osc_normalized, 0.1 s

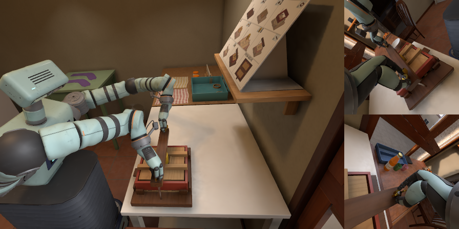R 588 -149 949, 0 0 -100, 58 -81 0, 8, tips 5 25 103, 14 52 105, 6 37 53. L 588 111 948, 0 0 -100, 7 100 0, 7, tips 16 -26 104, 13 -55 105, 6 -37 53. Base. Camera 705 -544 1455, -10 83 -55, 99 6 -8

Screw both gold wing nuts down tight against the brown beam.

[-0.003, 0.000, 0.061, -0.002, 0.000, 0.004, 0.59, 0.014, -0.034, 0.004, -0.004, 0.032, 0.002, 0.000, 0.000, 0.015, -0.001, 0.002, 0.057, 0.000, 0.000, 0.000, 0.55, -0.007, 0.043, 0.002, 0.000, -0.035, 0.000, 0.000, 0.004, 0.019, 0.000, 0.000, 0.000]
